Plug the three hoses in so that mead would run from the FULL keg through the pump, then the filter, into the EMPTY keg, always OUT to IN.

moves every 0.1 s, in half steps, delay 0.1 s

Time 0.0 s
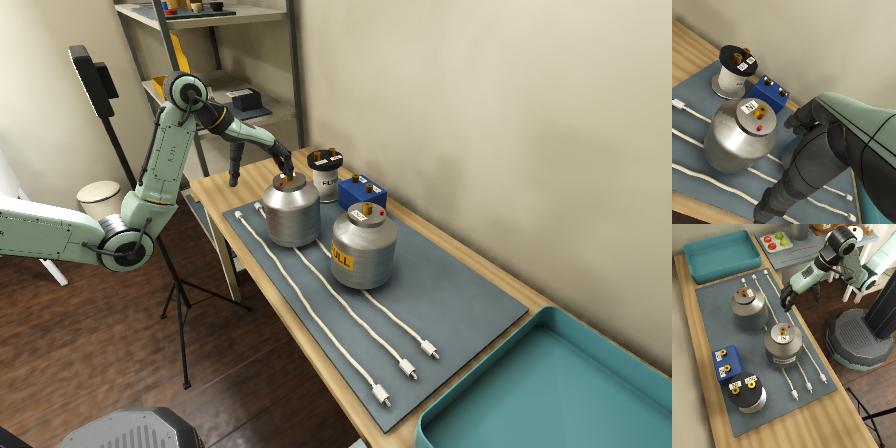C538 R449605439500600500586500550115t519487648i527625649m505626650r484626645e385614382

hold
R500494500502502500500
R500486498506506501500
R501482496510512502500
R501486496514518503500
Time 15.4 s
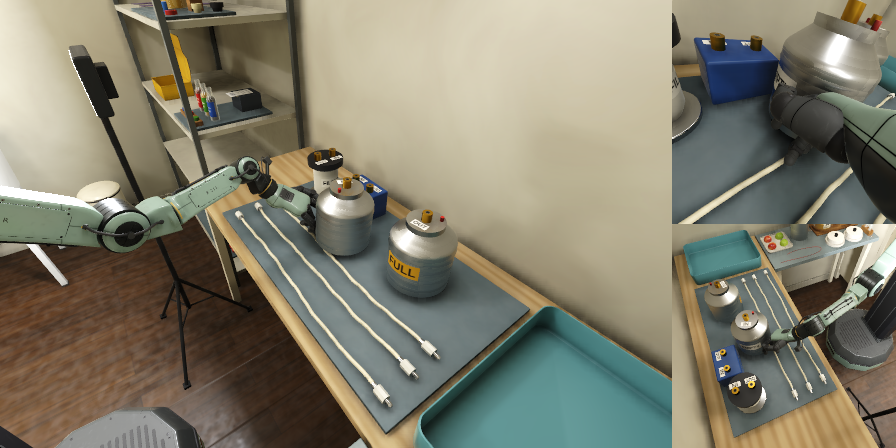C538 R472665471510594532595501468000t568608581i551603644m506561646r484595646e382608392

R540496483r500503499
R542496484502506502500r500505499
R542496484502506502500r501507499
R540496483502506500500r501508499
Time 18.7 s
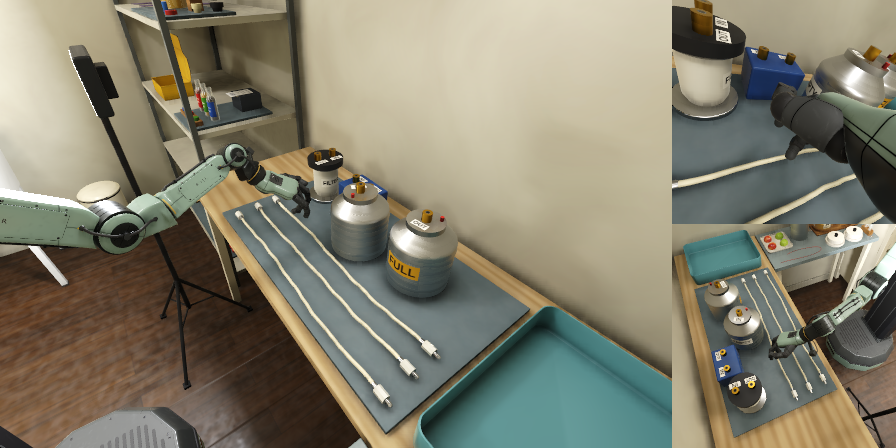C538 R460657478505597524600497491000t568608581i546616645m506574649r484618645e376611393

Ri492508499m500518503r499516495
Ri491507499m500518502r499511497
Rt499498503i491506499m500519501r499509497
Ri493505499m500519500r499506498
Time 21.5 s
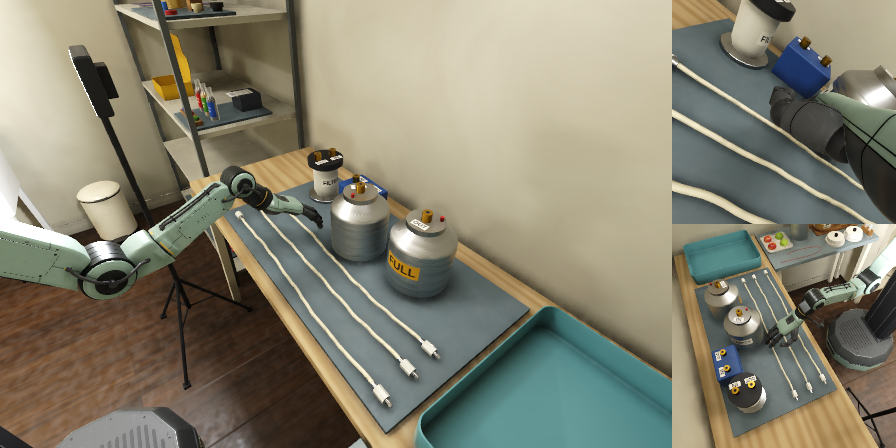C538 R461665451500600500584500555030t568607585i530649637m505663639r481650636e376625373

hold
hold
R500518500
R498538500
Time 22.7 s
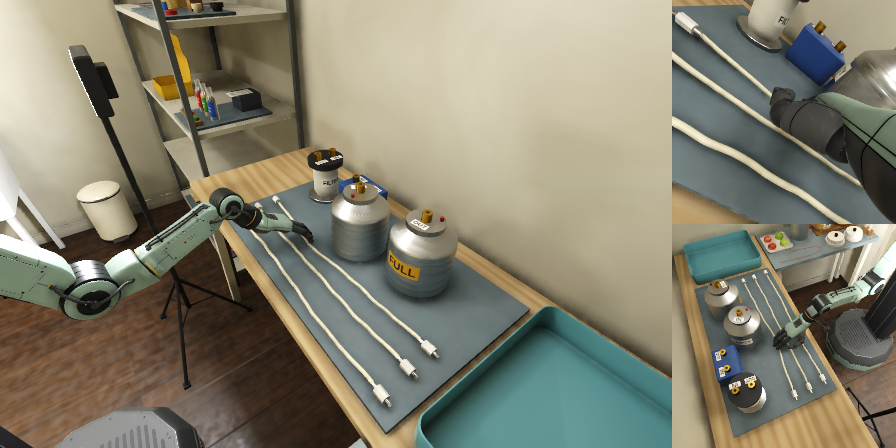C538 R451675445502600501584498555033t568607585i530655633m505663639r481652635e365634364

R455504471t500500499
R457504471
R457504471
R455504471
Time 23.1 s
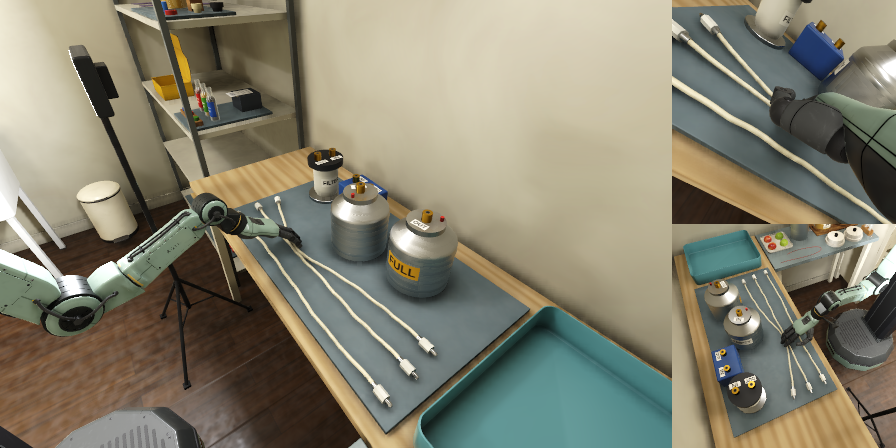C538 R442675439502600501584498555033t568607584i530655633m505663639r481652635e358638358

R455504469
R455506469t500501499
R457506471
R458502473
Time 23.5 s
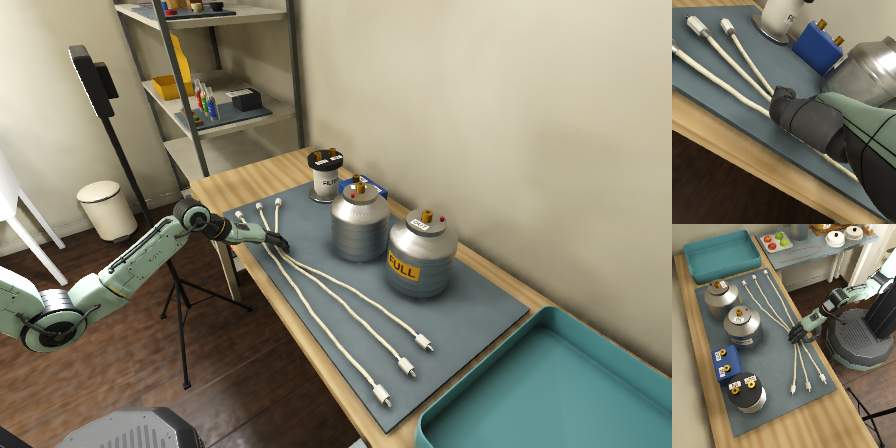C538 R433675433502600501584498555032t568607584i530655633m505663639r481653634e351641351

R469490480t500500499
R484476489
R500462500t501501498
R511458508
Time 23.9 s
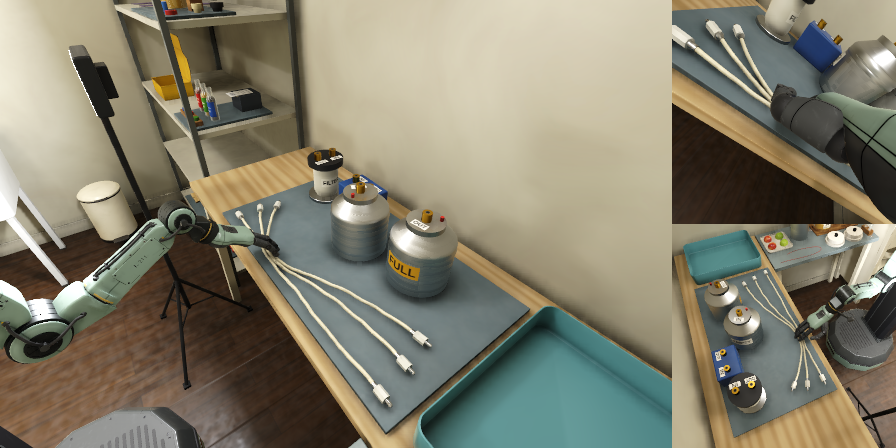C538 R427671430501600500584499555030t568607582i530650637m505663639r481650636e349642350

R509474506
hold
Rt500499501
Rt499499502
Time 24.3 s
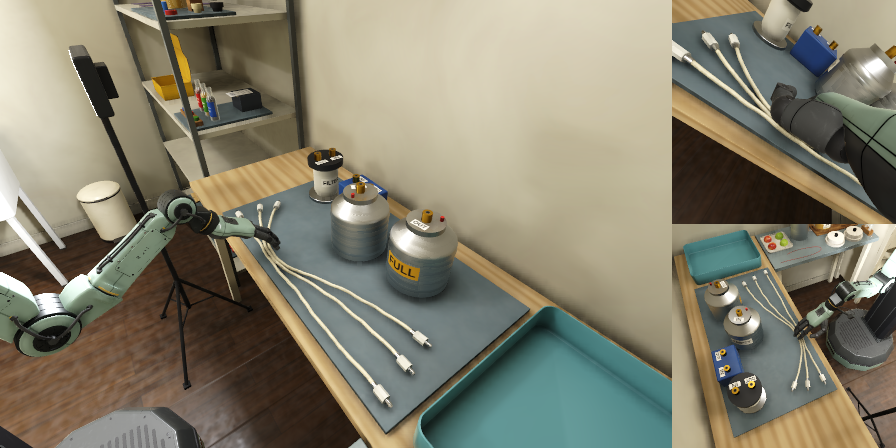C538 R429667431500600500584500555028t569609581i530650637m505663639r482650636e351641352

R500498500t499499503
R500494500t499499502e500494500
R500484500t500499502e500484500
R500472500t500499501e500472500
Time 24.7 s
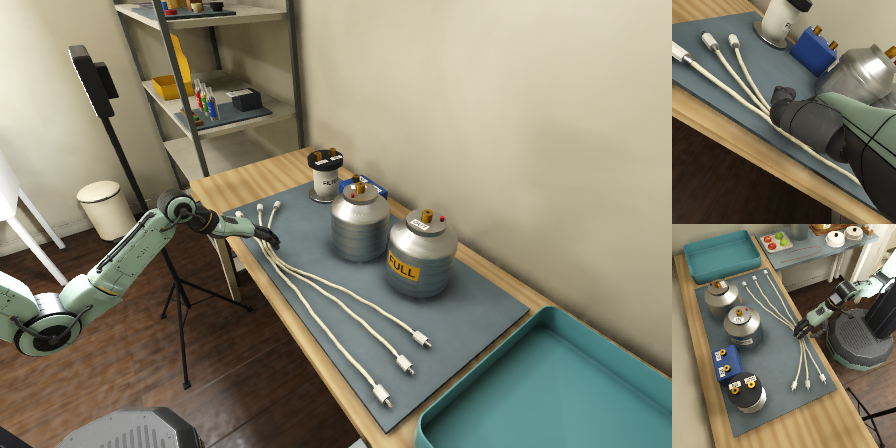C538 R429666431500600500584500555030t568607584i530650637m505663639r482650636e351641352

R500462500e500464500
R500452500e502460502
R500450500e502460502
R500456500e502460500
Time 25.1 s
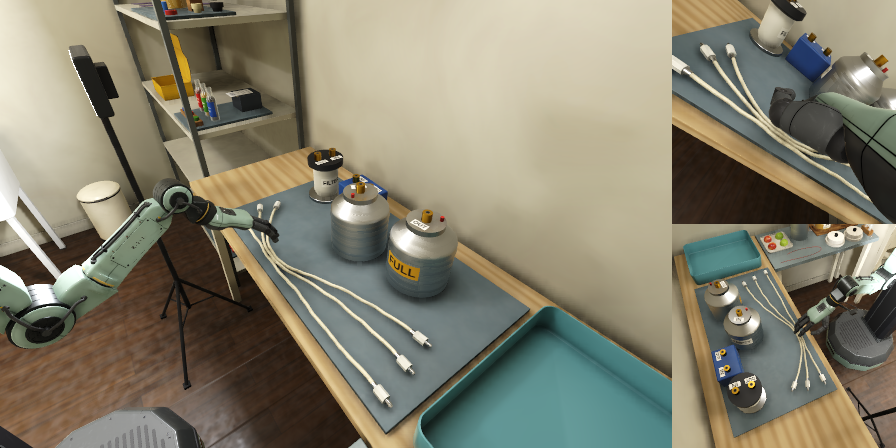C538 R429656431500600500584500555030t568606585i530650637m505663639r482650636e351631353

R500460500e500460500
R500464500e498460498
R500462500e498460498
R500460500e500460500
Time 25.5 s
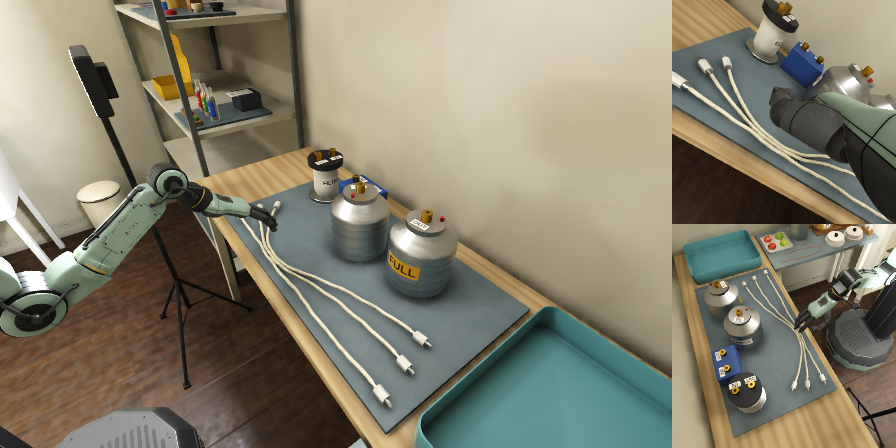C538 R429647431500600500584500555031t568606585i530650637m505663639r482650636e351622352

R500458500e500460500
R500458500e500460500
R500462500e498460498
R500460500e500460500
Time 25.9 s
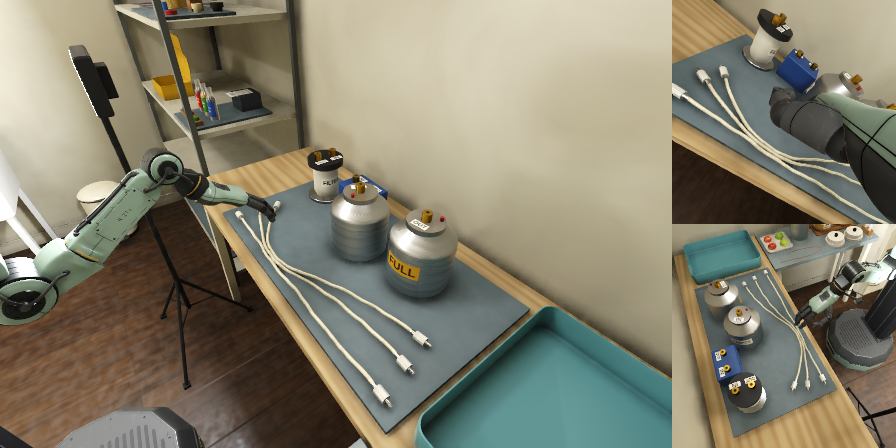C538 R429638431500600500584500555031t568606585i530650637m505663639r482650636e351613353

R500460500e500460500
R500460500e500460500
R500460500e500460500
R500462500e498460498
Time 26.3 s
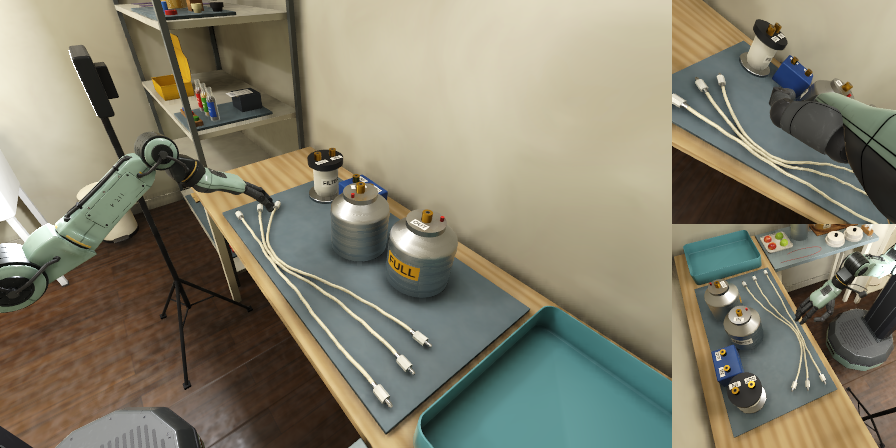C538 R429629431500600500584500555031t568606585i530650637m505663639r482650636e351604353

R500464500e498460498
R500470498e497460495
R500480498e496472497
hold
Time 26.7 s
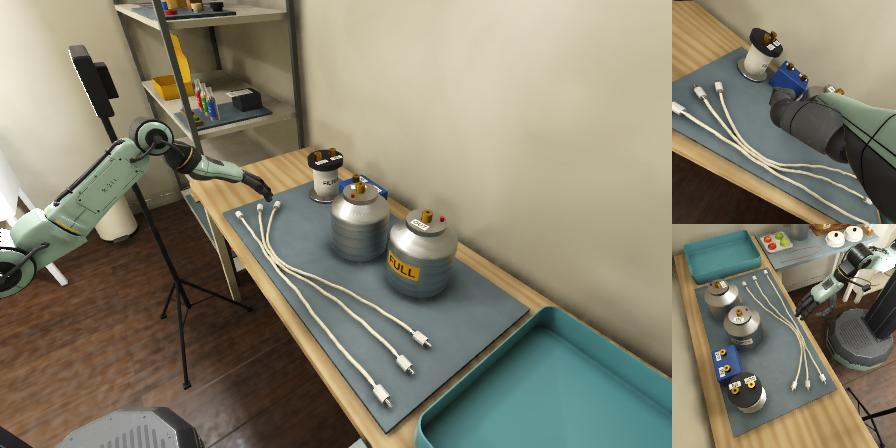C538 R429622430500600500584500555030t568606585i530650637m505663639r481650636e351596352

hold
R500498502
hold
hold
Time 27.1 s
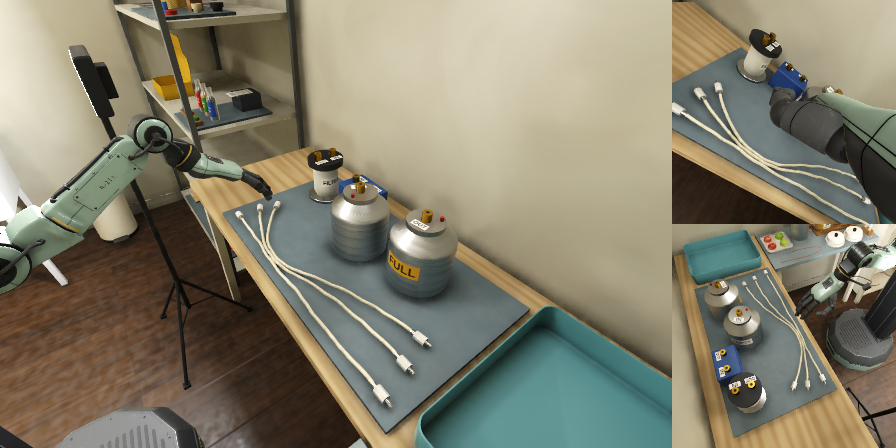C538 R429622431500600500584500555030t568606585i530650637m505663639r482650636e351596352

hold
B504500500
B510500500
B518500500
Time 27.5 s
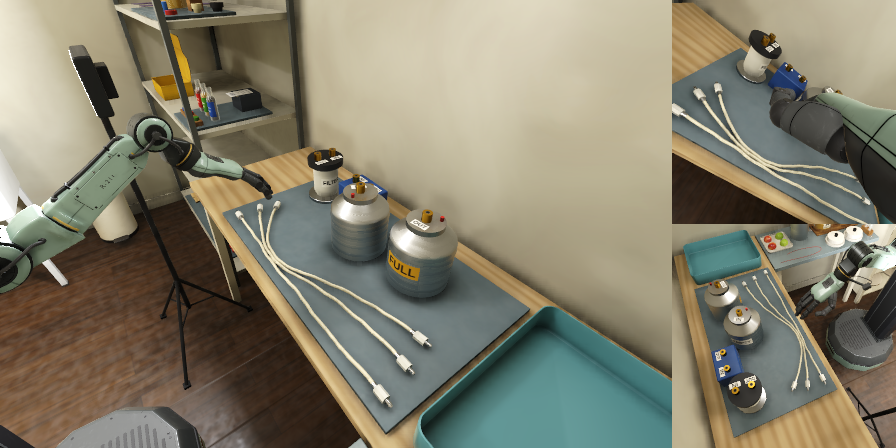C538 R430621431500600500584500555030t568606585i530650637m505663639r481650636e353596353

B525500500
B532500500
B538500500
B544500500
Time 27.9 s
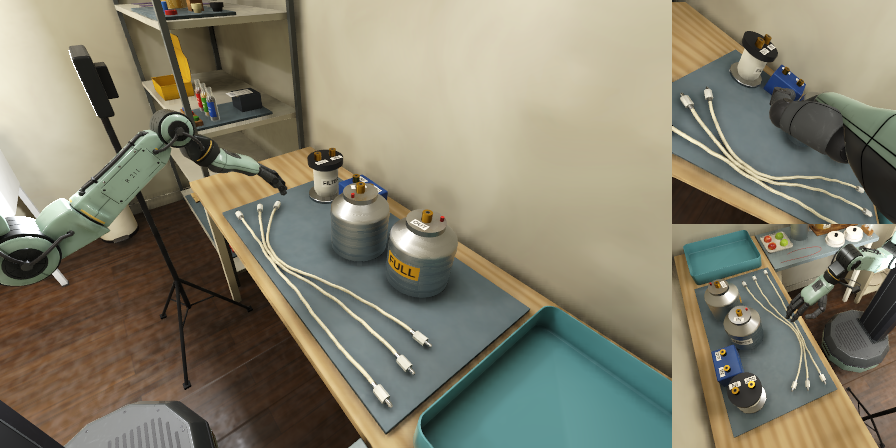C538 R442622438500600500584500555030t568606585i530650637m505663639r481650636e364596360

B549500500
B554500500
B557500500
B560500500
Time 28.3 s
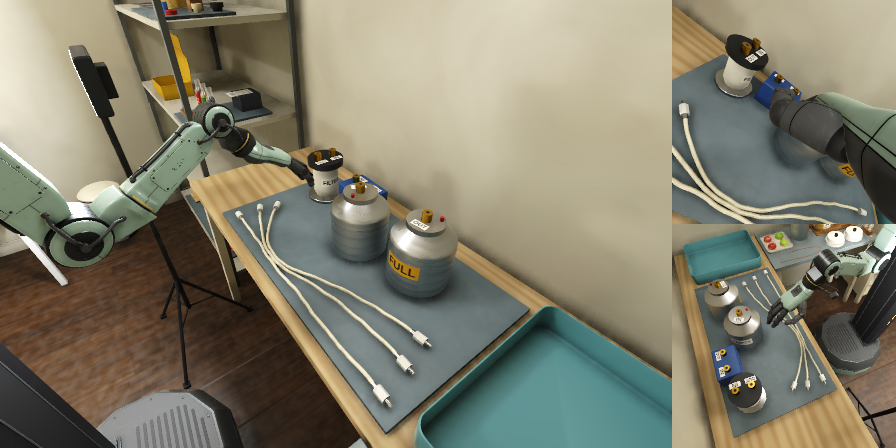C538 R462622450500600500584500555030t568606585i530650637m505663639r482650636e384596371

B562500500
B563500500
B562500500
B562500500
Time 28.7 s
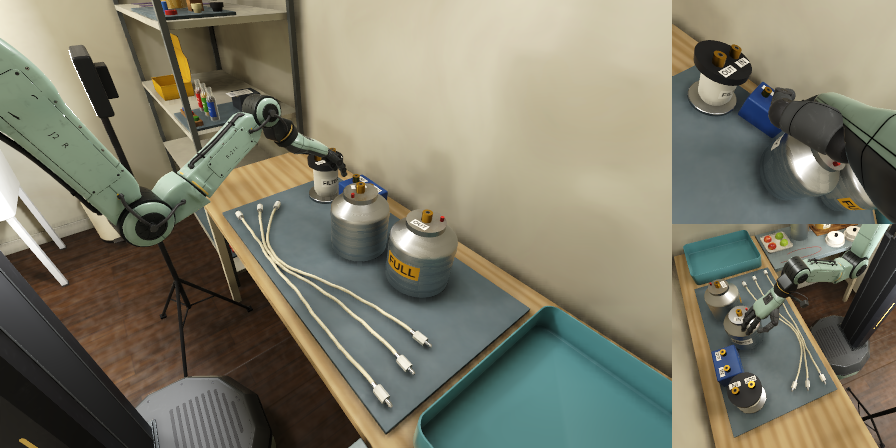C538 R486622464500600500584500555031t568606585i530650637m505663639r481650636e408596385

B560500500
B557500500
B553500500
B550500500
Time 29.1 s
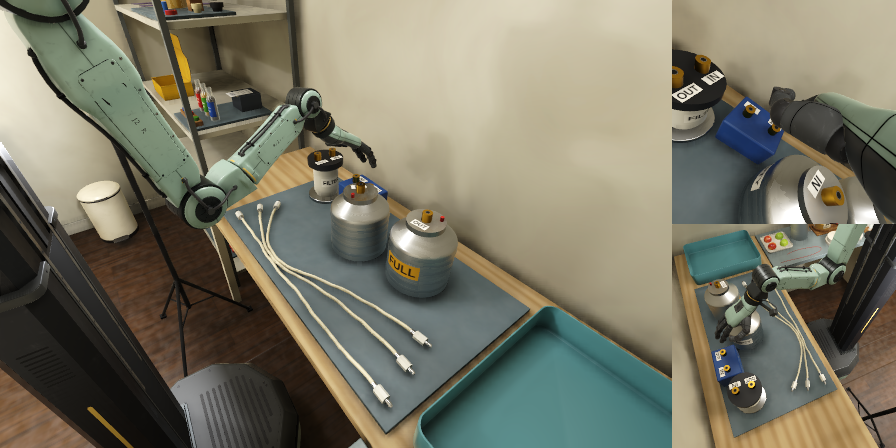C538 R508622477500600500584500555031t568606585i530650637m505663639r482650636e430596398

B545500500
B539500500
B532500500
B526500500
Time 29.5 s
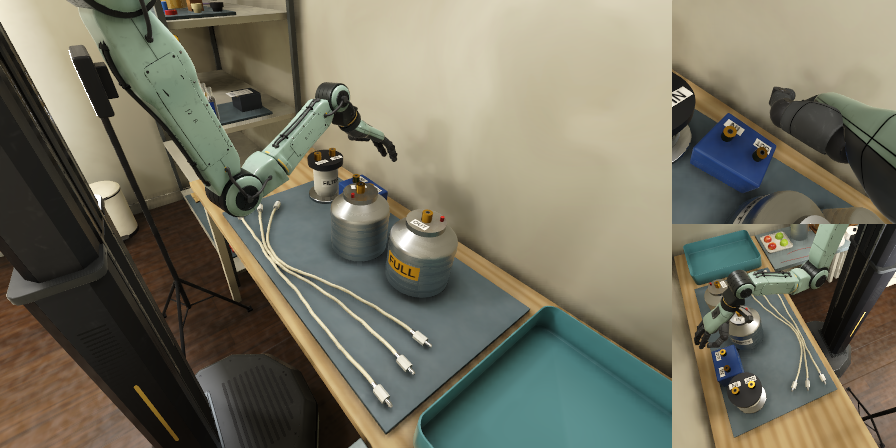C538 R524622486500600500584500555031t568606585i530650637m505663639r481650636e446596407

B519500500
B511500500
hold
hold
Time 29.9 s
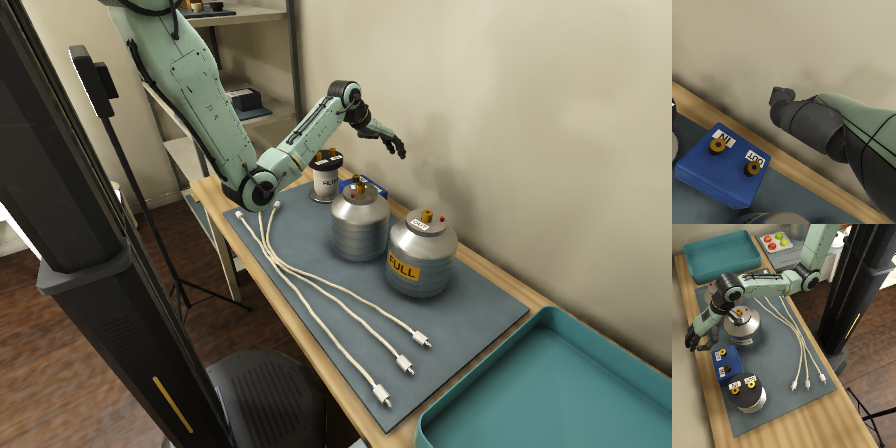C538 R528622488500600500584500555031t568606585i530650637m505663639r481650636e450596410

R497496493
R505494466499506504500
R512492437498514510500
R518490420499522516500
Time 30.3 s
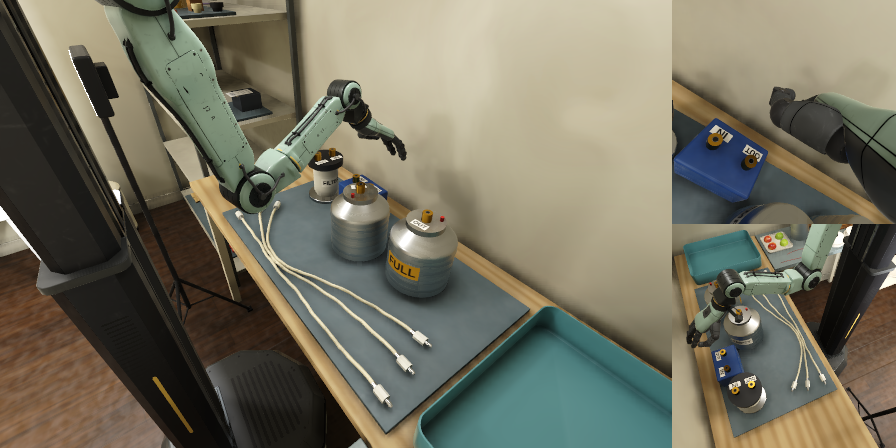C538 R529621481497600499586503550030t568606585i530650637m505663639r481650636e450597407

R515492413498526522500
R512506421495528524500
R511524435495528524500
R508544449495528526500
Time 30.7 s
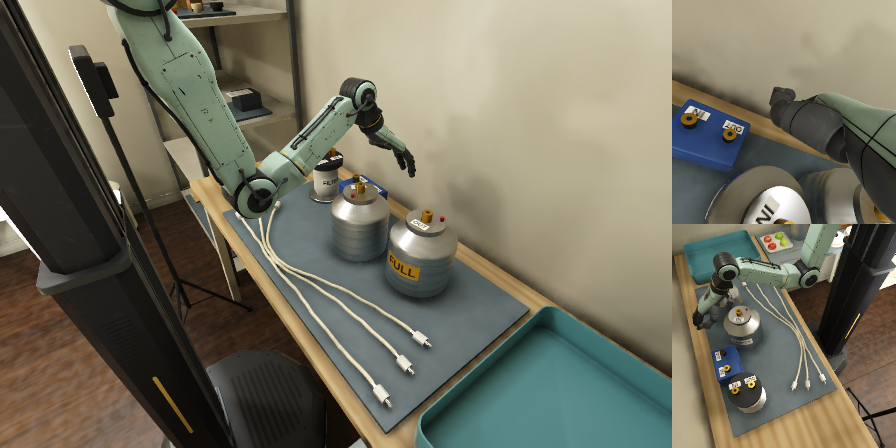C538 R531622464480598501593519531030t568606585i530650637m505663639r481650636e452597404

R505556462497526528500
R503562474497524528500
R501564484497522528500
R500566490497520528500
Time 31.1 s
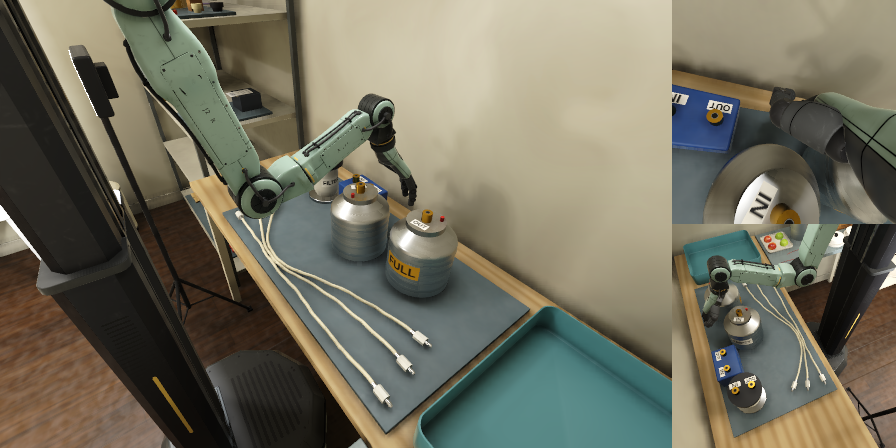C538 R531635458459591504591540514030t567606585i530650637m505663639r481650636e456596404

R500566492496518530500
R499564494496516532500
R500556492496514532500
R499522485492514531500
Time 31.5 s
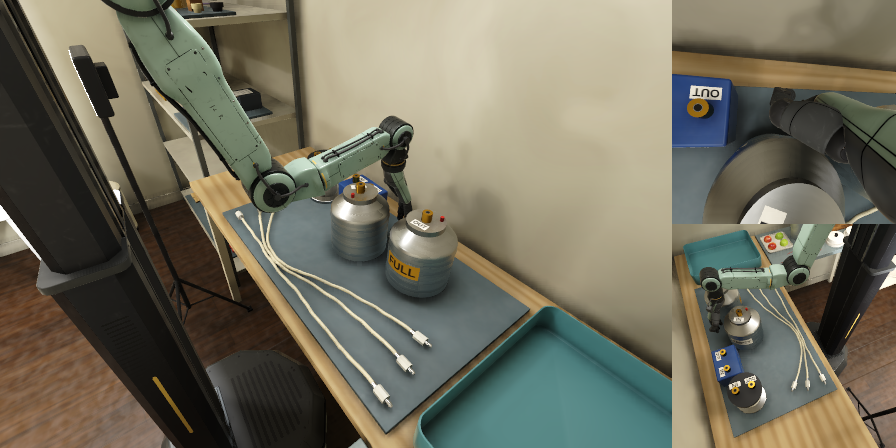C538 R529649456438578508579562501030t567606585i530650637m505663639r481650636e465593407

R495488483491512527500
R489486486492508519500
R484500491496506511500
R489506496497502505500
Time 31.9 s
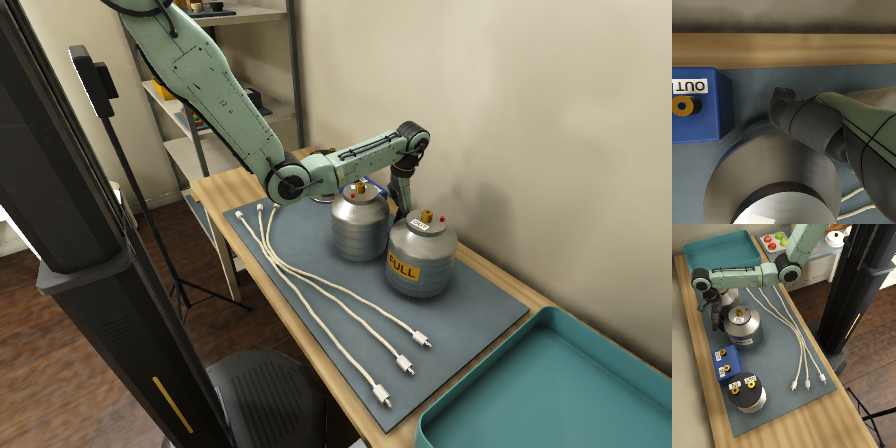C538 R527647453427568509568573492030t568606585i530650637m505663639r481650636e470590408

R496502497500500502500
hold
hold
hold
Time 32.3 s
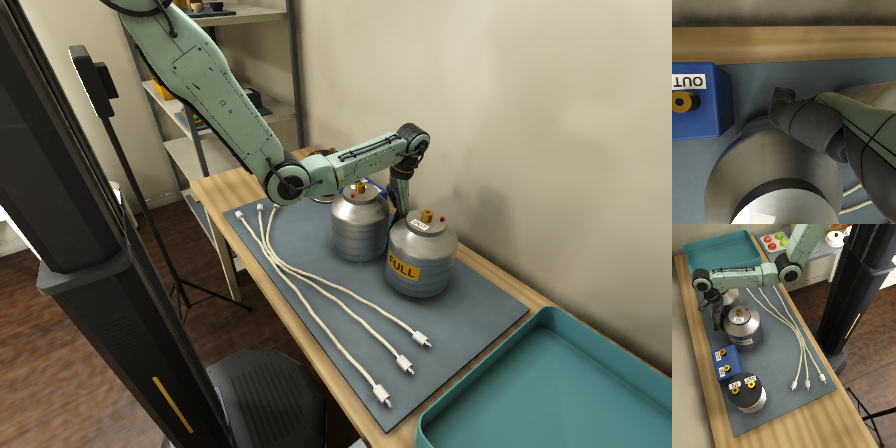C538 R526648453427567509567574492031t568606585i530650637m505663639r481650636e470590408

hold
R487502506
R473504511498500502500
R461502511
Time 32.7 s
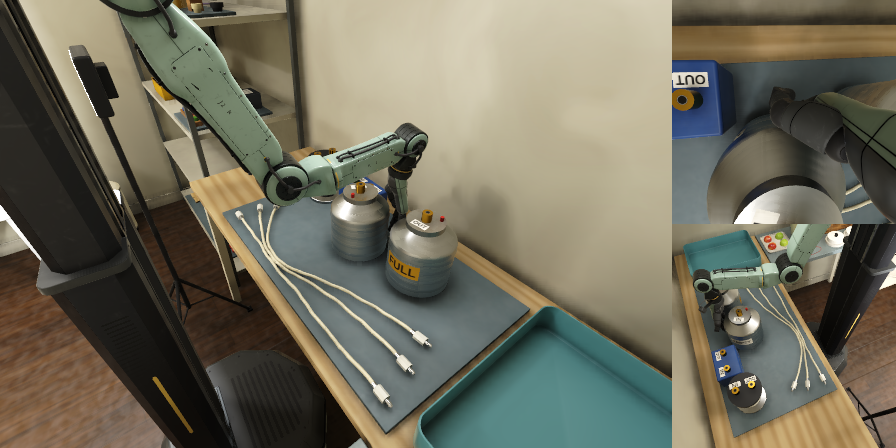C538 R523648454426567509567574492031t568606585i530650637m505663639r481650636e468591408

R457500512500500500500
R447502510r500495503
R438502512i499494504m501495504r502488507
R435502511i499492506m501490508r502484510
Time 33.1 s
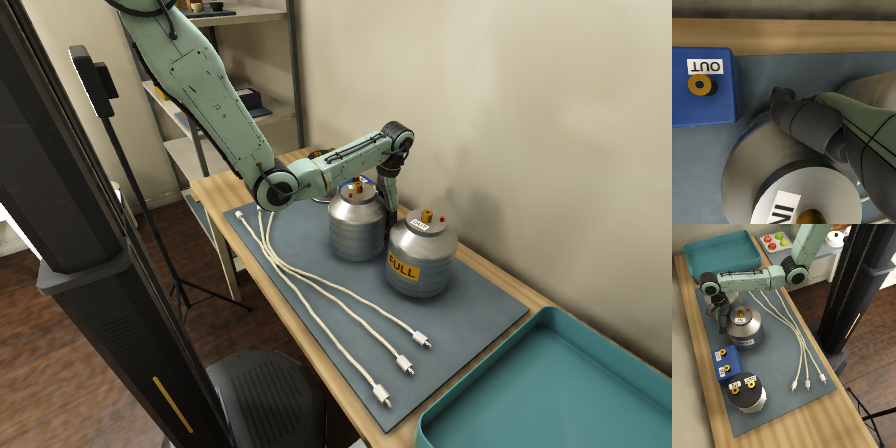C538 R516648456429569509569572491035t568606585i531655633m505666636r480657631e461594407

R436502512t500501499m502488509
R438502512t501502497m502485509
R440502513t501502497i498496503r502488507
R441500511i498496502m501492503
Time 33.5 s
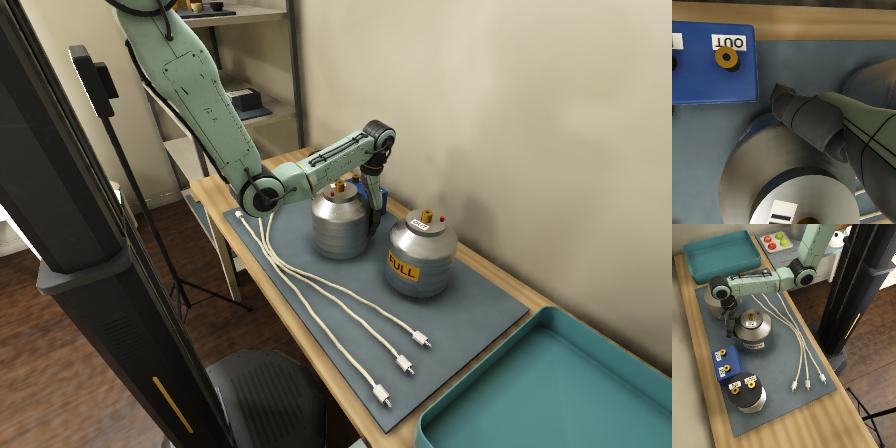C538 R505648459428569508569572492027t568608582i531649638m507659642r481651636e453596404

R443500509t500500499i498497502m499497501r502490505
R447500508i498498501m497501498r503488506
R456500508t499499501m496506495
R471500504t499499502i498499500m495509493
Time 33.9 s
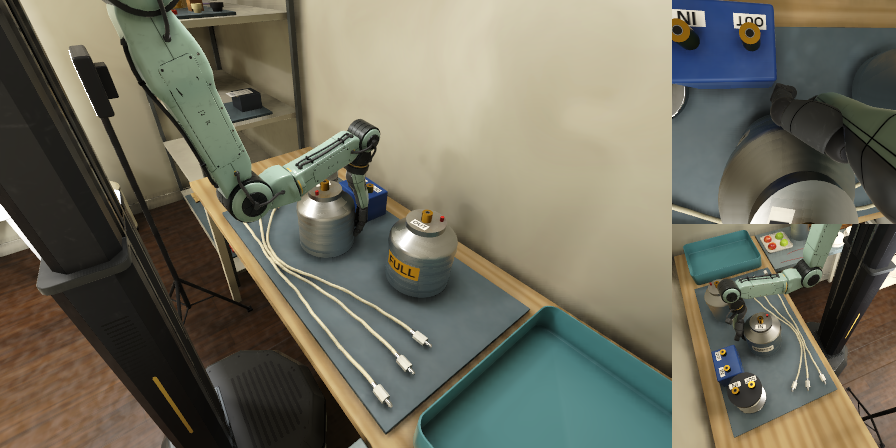C538 R496648461428569508568572492026t568608582i530646639m505660640r481650636e448598402

Rt499499503m499506496
Ri497500500m501501501r503488506
Rt500499502i497501499m503497503
R487500502
